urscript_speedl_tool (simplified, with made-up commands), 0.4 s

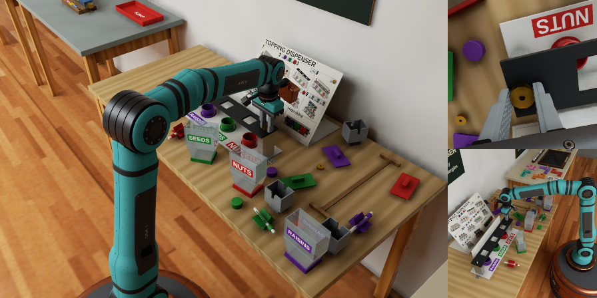R 122 859 1150, 0 100 0, -61 0 79, 27. Base. Camera 1000, -2 64 77, 100 4 0

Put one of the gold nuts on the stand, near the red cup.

speedl(in_tool([0.001, 0.001, 0.000, 0.01, 0.01, 1.92]), a=5)
rq_move(255)
set_base([0.000, 0.000, 0.000])
